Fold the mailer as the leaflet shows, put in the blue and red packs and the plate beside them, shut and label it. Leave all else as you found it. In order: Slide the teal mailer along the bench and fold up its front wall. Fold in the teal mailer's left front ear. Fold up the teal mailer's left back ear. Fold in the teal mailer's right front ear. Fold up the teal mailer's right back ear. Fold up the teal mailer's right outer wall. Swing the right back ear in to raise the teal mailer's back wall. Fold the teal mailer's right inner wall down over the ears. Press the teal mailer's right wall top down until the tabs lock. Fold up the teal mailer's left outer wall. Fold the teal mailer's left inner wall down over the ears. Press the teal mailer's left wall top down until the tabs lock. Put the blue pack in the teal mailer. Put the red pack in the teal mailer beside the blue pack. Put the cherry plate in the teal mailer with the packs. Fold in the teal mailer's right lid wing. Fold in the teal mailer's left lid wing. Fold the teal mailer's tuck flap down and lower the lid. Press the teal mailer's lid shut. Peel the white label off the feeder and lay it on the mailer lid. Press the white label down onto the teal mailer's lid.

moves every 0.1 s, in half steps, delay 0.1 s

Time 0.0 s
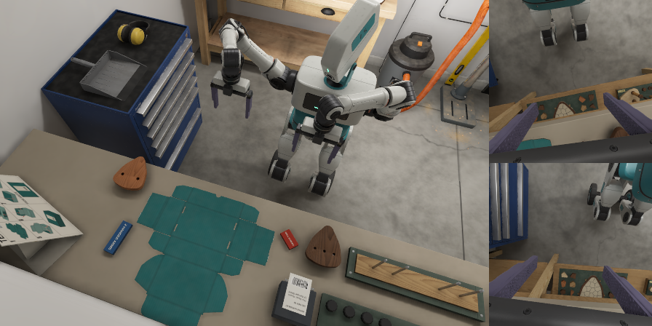C559 R494741456500600500593500463128e492700527 L571742405500600500593500463128e639689433

hold
B500500496
B500500487
B500500474
R500500502 L498500502 B500500461
B500500450
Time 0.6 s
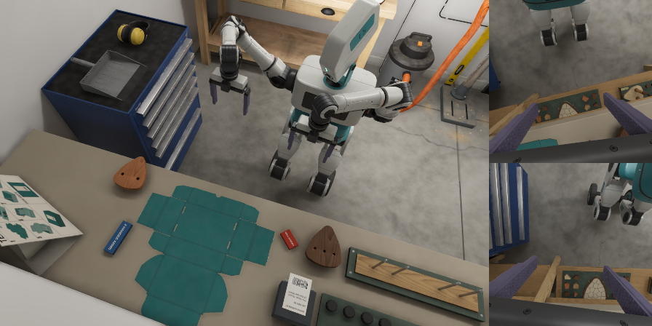C559 R491741463500600500591500458128e493700532 L565742407500600500591500458128e636689432

R500500502 B500500441
R500500502 B500500434
B500500429
R500500502 B500500426
L500500502 B500500426
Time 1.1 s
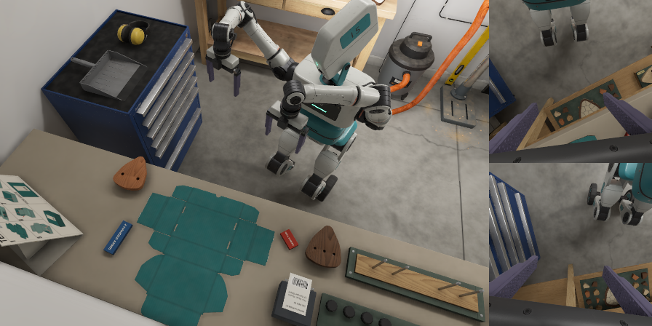C559 R484741494500600499578500437128e502700559 L542742421500600500578500437128e618689428

B500500429
B500500434
B500500441
B500500450
L500500498 B500500461
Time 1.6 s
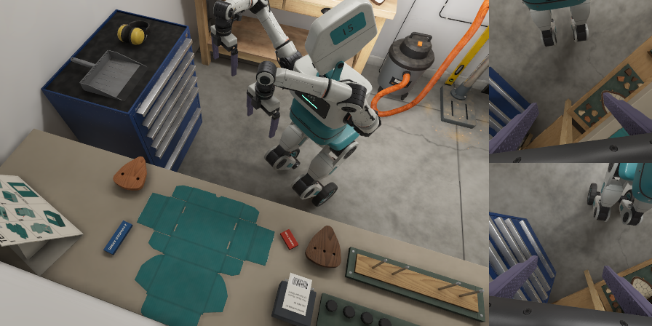C559 R485741526500600499559499419128e519700585 L522742442500600500559500420128e597689429

R500500498 B500500473
B500500486
R499500496 L501500496 B502500493
B507500490
B514500479
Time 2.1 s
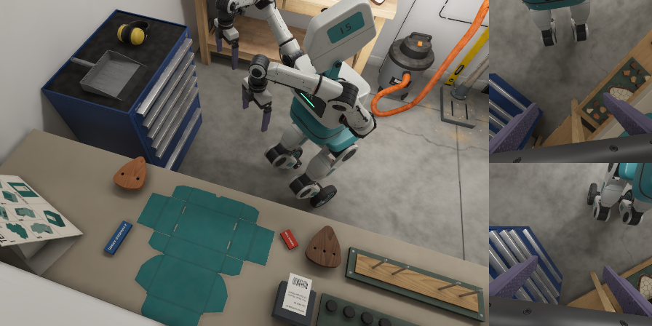C559 R486741535500600500553500415128e527700593 L517742448500600500553500415128e589689430

R498500502 L498500502 B521499466
L497500503 B528499454
R500502502 B534498445
R500502502 B539498438
B543497432
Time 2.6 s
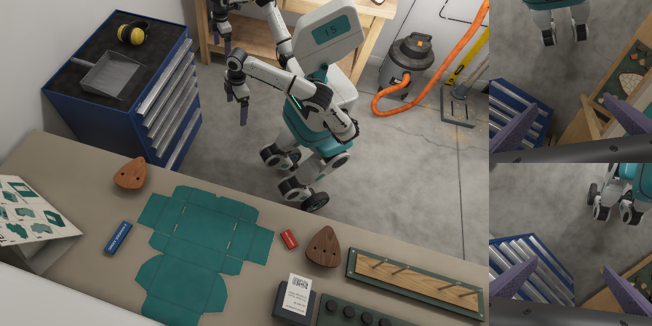C559 R480741548500600500538500408128e529700598 L496742457500600500539500408128e567689428

B546497428
B547497425
B547497424
L500500502 B546497425
B544497429
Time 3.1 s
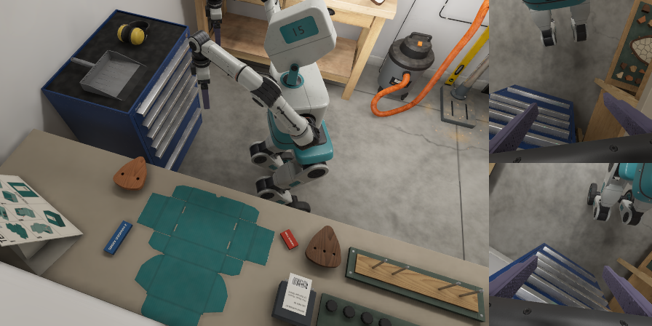C559 R473741573500600500511500401128e534700607 L463742481500600500511500401128e524689433

B541497434
B538498440
B533498448
L500500498 B526499458
B519499469
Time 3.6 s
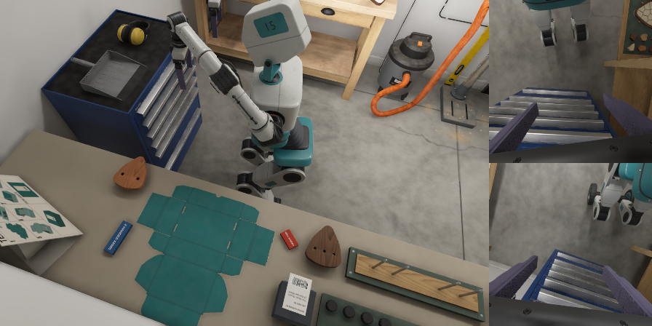C559 R473742594500600500487500401128e540700613 L442743507500600500488500401128e488689447

B512500480
R500498498 L500498498
R498498498 B501500502
B501500510
B503500517
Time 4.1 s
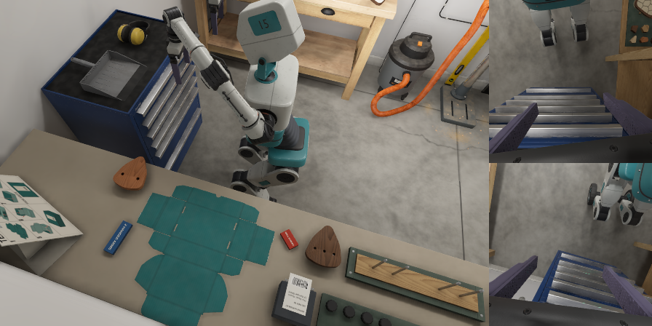C559 R473741598500600500483500402128e542700614 L438742513500600500483500401128e480689452

B504500524
L500500498 B505500531
L500500498 B506500538
R498500498 B507500545
L498502498 B508501551
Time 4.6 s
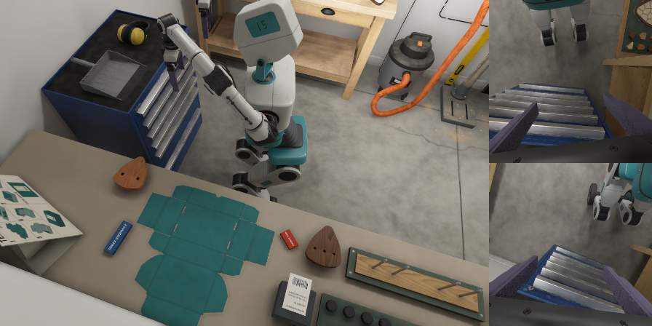C559 R459741589500600500495500400128e527700614 L434742500500600500495500400128e482689445

B509501556
L500500498 B510500561
B510500566
R498502500 B510501571
B511501574
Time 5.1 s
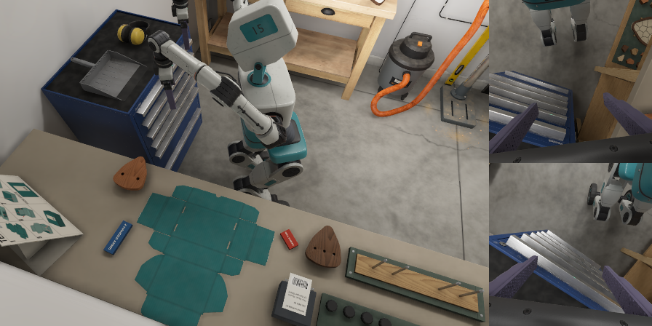C559 R434741566500600500518500402128e496700606 L431742474500600500519500402128e490689432

L500500498 B512501577
B512501579
B512501580
B512501581
B512501582
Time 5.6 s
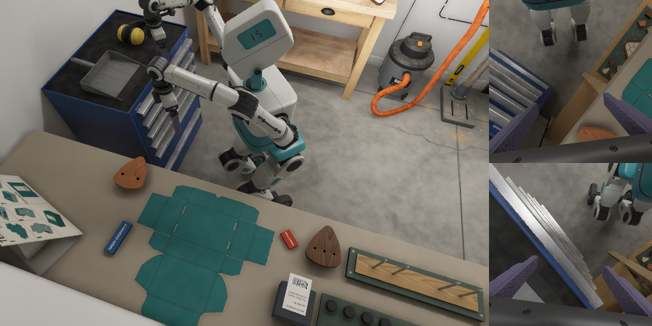C559 R411742529500600500547500412128e459699586 L436742440500600500547500412128e505689418

B513501582
B513501581
B512501579
B511501576
B511501573
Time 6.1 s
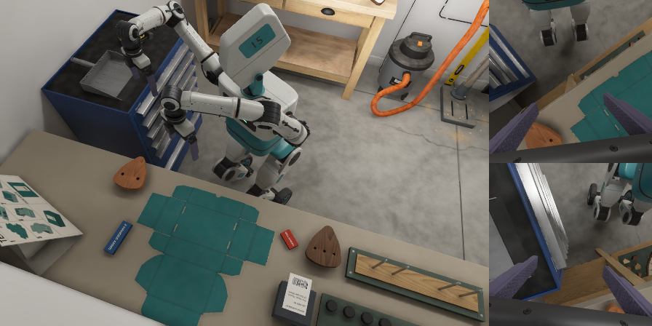C559 R401742489500600500570500428128e428699555 L450742411500600500570500429128e524689409

B510500570
B510500566
B509501561
B509501556
B508500551
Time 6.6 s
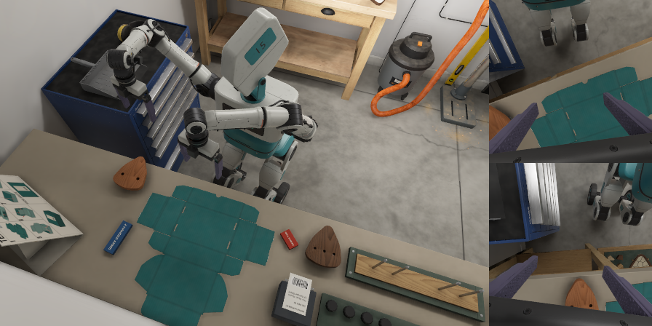C559 R402742448500600500587500451128e411699522 L471742387500600500587500451128e542689406

R500500502 B507500544
B505500537
R500498502 B504500531
L498500502 B504500524
B503500517
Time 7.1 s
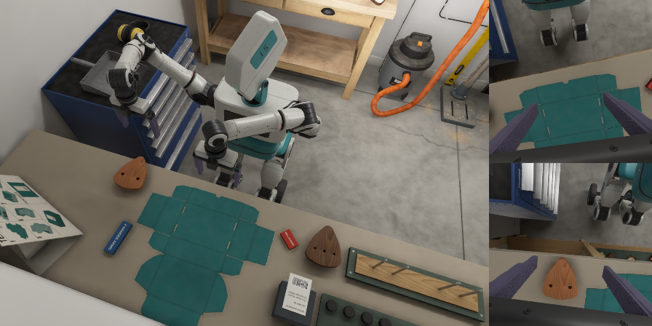C559 R407741428500600500593500464128e405700500 L485742378500600500594500465128e552689407

R500502502 B501500510
hold
hold
hold
hold
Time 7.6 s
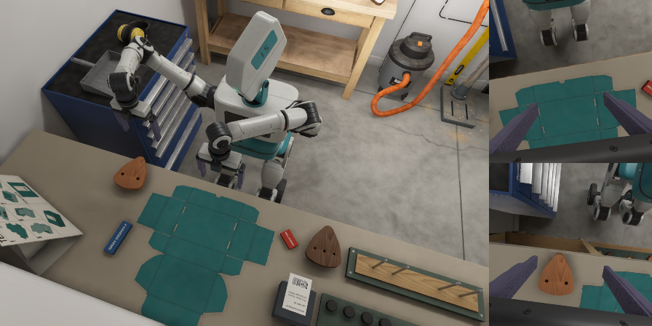C559 R408742425500600500594500467128e404700496 L487742376500600500594500467128e554689407

hold
R500498500 L500498500
R500488500e500488500 L500488500e500488500
R500472500e500472500 L500472500e500472500
R500458500e500460500 L500458500e500462500
R500450500e502454498 L500450500e498460502
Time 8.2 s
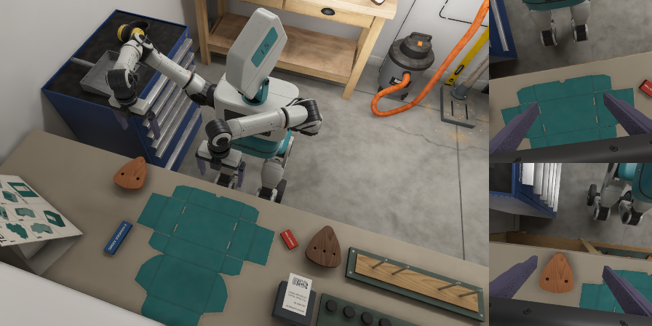C559 R408737425500600500594500467128e404697495 L487738376500600500594500467128e554686407

R500452500e502456498 L500452500e498460502
R500458500e500460500 L500458500e500460500
R500462500e500460500 L500460500e500460500
R500462500e500460500 L500462500e500460500
R500460500e500460500 L500462500e500460500
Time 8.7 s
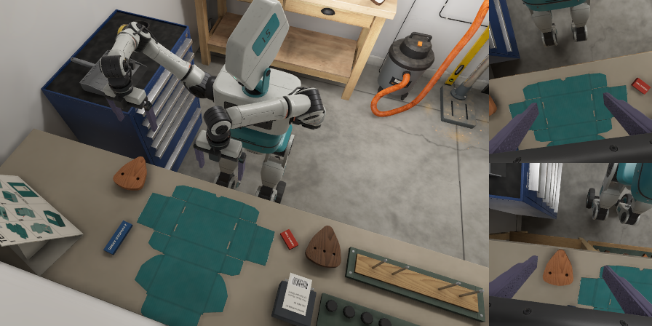C559 R408725425500600500594500467128e404685495 L487725376500600500594500467128e554675407

R500462500e500460500 L500462500e500460500
R500468500e498464502 L500468500e502460498
R500480500e495472503 L500480500e504466499
hold
hold
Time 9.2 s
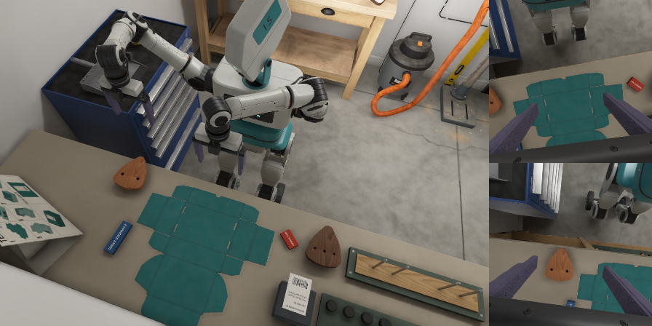C559 R408716425500600500594500467128e404675495 L487717376500600500594500467128e554664407

hold
hold
hold
hold
R498500500498502500500 L500500500
R496498501497504497500
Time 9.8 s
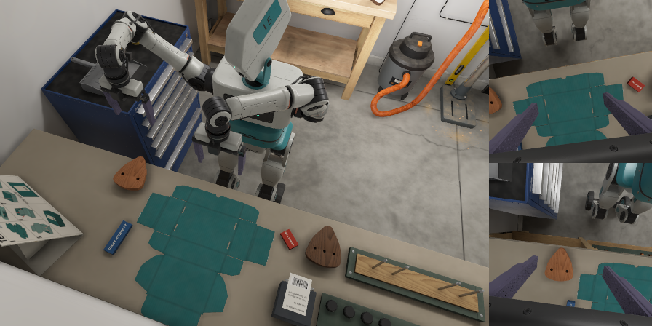C559 R408717425500600499594500467128e404675496 L487717376500600500594500467128e554664407

R491496502495506497500
R487496503491510496500
R483494504487514493500e494512527
R481494504486516491500e495512532
R479494503484518488500e492520533
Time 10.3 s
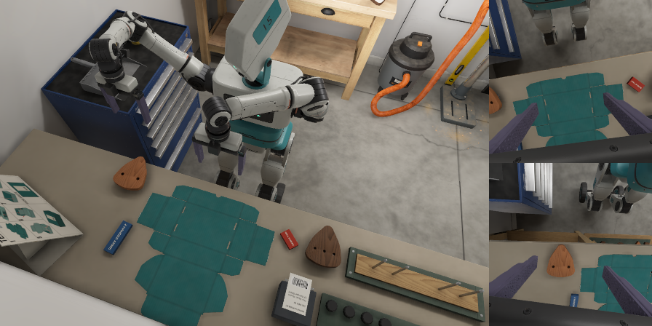C559 R405715426505599491590492458128e402677500 L487717376500600500594500467128e554664407

R477492503483520486500e490528535
R475492503481522485500e487532538
R473494500477524483500e485538540
R473494500476524478500e485544540
R472494496475524476500e484550535
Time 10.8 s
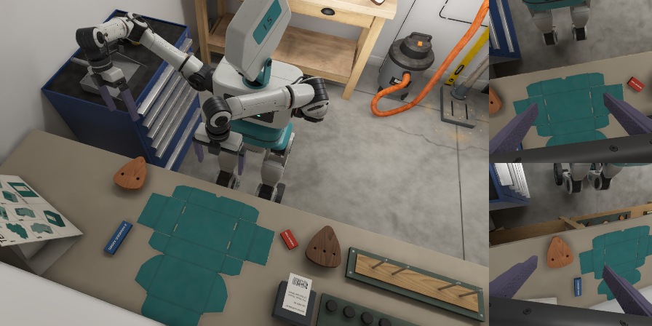C559 R398714426516594470577469444128e399685510 L487717376500600500594500467128e554664407

R474496490475524474500e481556529
R478496487476522472500e481560522
R482494481474520470500e481562518
R483494474475518468500e481566510
R490492465475516464500e480568499
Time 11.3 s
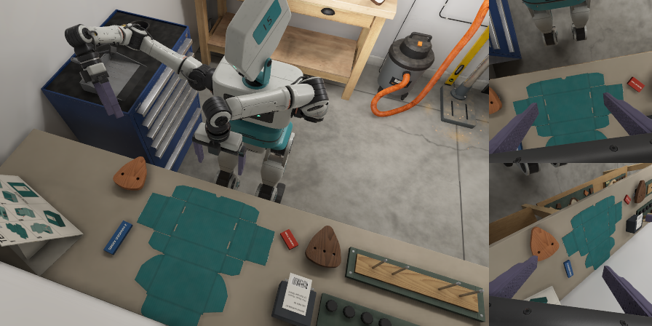C559 R392712422531576443551436442128e394702518 L487717376500600500594500467128e554664407

R497488458476514462500e478566487
R505484450478510462500
R513478443478506462500e477564466
R522472437480502463500e480560454
R534464432482498463500e482550443 Le500498500
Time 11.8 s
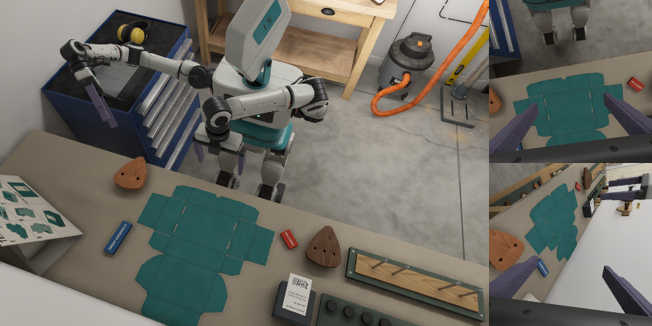C559 R393707409548547426518412456128e388720513 L487717376500600500594500467128e554664407

R545456426484494463500e482540434
R556450423487492468500e486530425
R566464418494488474500e491518422
R571492414500484482500e496508419
R571526412504484493500e499498422
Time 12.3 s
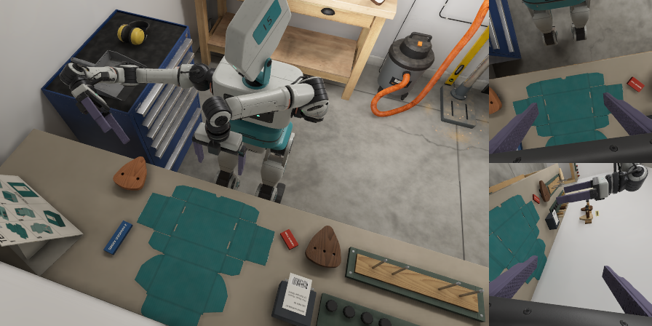C559 R408698388565523428494407465128e384730493 L487717376500600500594500467128e554664407

R570550415508484502500e503492431
R573560422510486509500e506488436
R574564428509486512500e509482434
R572564436511486515500e512480439
R568562444511488517500e515474442 Le502498498
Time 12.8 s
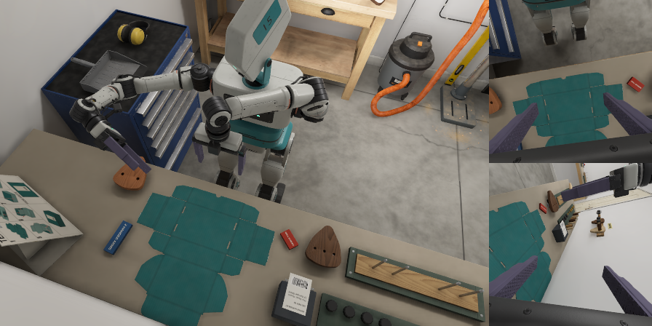C559 R429712366574533441505410456128e386728473 L487717376500600500594500467128e554664407

R566560451510490521500e517470451
R561558458507490522500e519466453
R552556462507492522500e520468455
R542554468507492522500e521464462
R535552473507494524500e522462464
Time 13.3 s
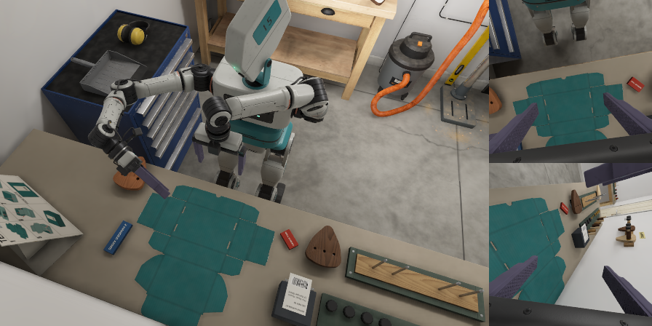C559 R446728353571552452526417450128e391719458 L487717376500600500594500467128e554665407

R526546475505496524500e522466468
R519540480503496523500e521470472
R512536484503496521500e519470478
R507532487504496519500e521468480
R503526488502498519500e518474484
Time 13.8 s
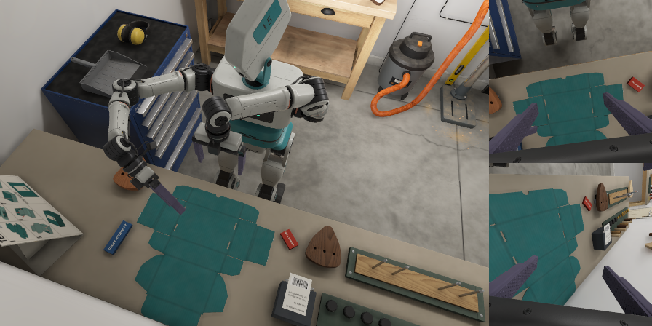C559 R451740348560568458546427449128e397710449 L487717376500600500594500467128e554664407

R500522490500498516500e515478487
R500518492501498515500e512482492
R497514493502500511500e510486494
R497510495500500508500e507488495
R497506497e505492497
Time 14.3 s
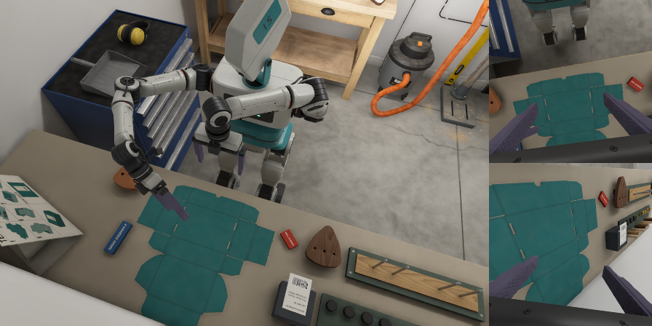C559 R451745345551576459556435449128e401704445 L487717376500600500594500467128e554664407

R498502500500500502500
R500500500
hold
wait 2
R500504500 L500504500
R500516500e500516498 L500516500e500514500
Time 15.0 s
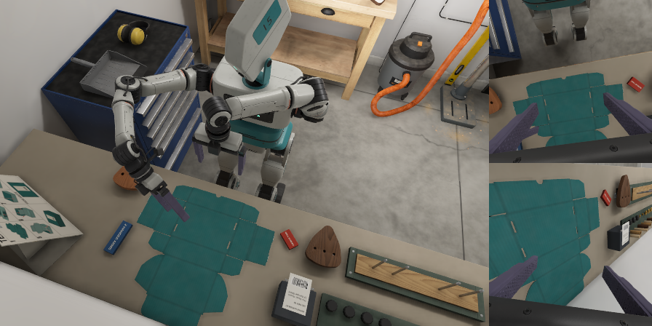C559 R451746345550576459557436449128e402703445 L487717376500600500594500467128e554664407

R500532500e500532498 L500532500e500532500
R498544500e500544498 L500544500e500542500
R500552500e498548500 L500552500e503544497
R500550500e498546500 L500548500e502542498
R500542500e500540500 L500542500e500540500
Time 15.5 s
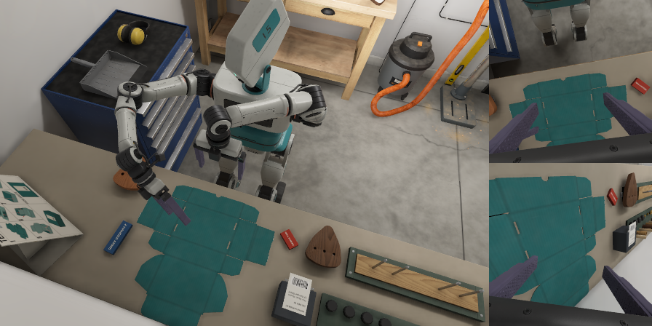C559 R451756345550576459557436449128e401712445 L487727376500600500594500467128e555673407

R500538500e502538498 L500538500e500540500
R500540500e500540498 L500540500e500540500
R500538500e500540498 L500538500e500540500
R500528500e502536498 L500530500e498540502
R500514500e502522498 L500514500e495528503
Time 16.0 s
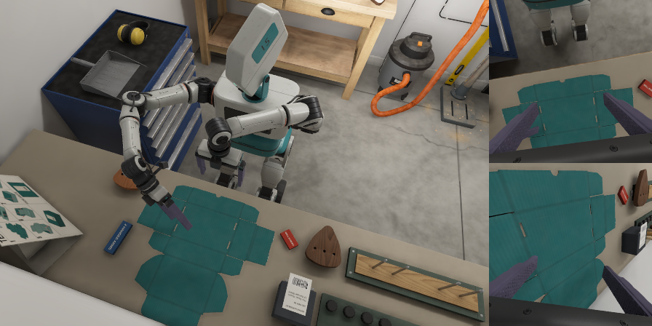C559 R451767345550576459557436449128e401724445 L487739376500600500594500467128e555684407

hold
hold
hold
hold
R509508498500500500460 L515504495494516517460
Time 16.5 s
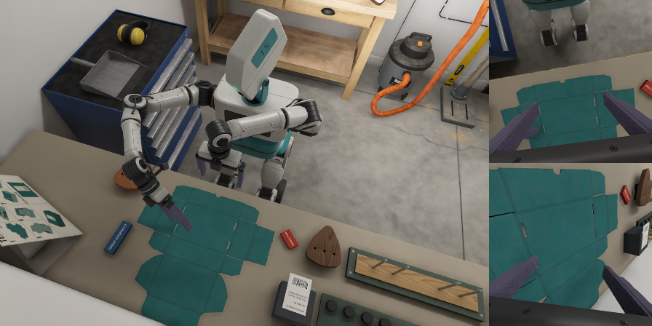C559 R451769345550576459557436449128e402726445 L487740376500600500594500467128e554687407

R520516494500500500460 L536508494488532536460
R528520492502500502460 L565522492488534542460
R526520492 L584542492490530537500
R522520493500500500460 L590558494491526529500e671564471
R522518495500500500460 L591564496492520525460e656590472
